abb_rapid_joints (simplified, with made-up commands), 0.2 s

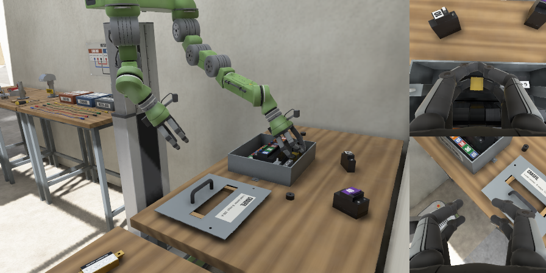R joints 41 -36 95 45 80 -126 53, 453 -336 152, 38 42 -82, 75 -67 0, 51, tips 19 -34 147, 18 34 147, -18 34 147, -18 -34 147. L joints -24 46 17 16 -7 -52 138, 768 -39 66, 63 0 -78, 0 -100 0, 0, tips 19 4 145, 18 -4 145, -18 -18 145, -18 15 145. Torso joints 808. Base. Camera 1090 -1061 485, -56 76 -32, 81 58 -4
T_ROB_R: MoveAbsJ [41.2,-35.7,94.9,44.7,79.6,-126.0,52.7], v10, fine, tool0;
T_ROB_R: g_MoveTo 51.4;
T_ROB_R: Set_thumb [18.6,-33.8,146.6];
T_ROB_R: Set_index [18.4,33.6,146.9];
T_ROB_R: Set_middle [-18.4,33.5,146.9];
T_ROB_R: Set_ring [-18.4,-33.8,146.6];
T_ROB_L: MoveAbsJ [-23.9,46.2,17.3,15.7,-7.2,-52.3,138.3], v10, fine, tool0;
T_ROB_L: g_MoveTo 0.0;
T_ROB_L: Set_thumb [18.5,4.4,144.6];
T_ROB_L: Set_index [18.4,-4.1,145.0];
T_ROB_L: Set_middle [-18.4,-18.1,145.4];
T_ROB_L: Set_ring [-18.4,15.5,144.8];
Set_torso [807.6];
Set_base [0.0,0.0,0.0];

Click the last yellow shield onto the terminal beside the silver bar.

T_ROB_R: MoveAbsJ [41.2,-35.7,95.0,44.6,79.7,-126.0,52.8], v10, fine, tool0;
T_ROB_R: Set_thumb [18.5,-33.9,146.6];
T_ROB_R: Set_index [18.4,33.7,146.8];
T_ROB_R: Set_middle [-18.4,33.9,147.2];
T_ROB_R: Set_ring [-18.4,-34.2,146.6];
T_ROB_L: MoveAbsJ [-23.9,45.5,18.1,15.5,-6.5,-53.0,138.1], v40, fine, tool0;
T_ROB_L: Set_thumb [18.5,-32.4,114.3];
T_ROB_L: Set_index [18.4,45.4,95.4];
T_ROB_L: Set_middle [-18.4,35.0,102.7];
T_ROB_L: Set_ring [-18.4,-34.5,103.8];
Set_base [0.1,0.0,0.0];
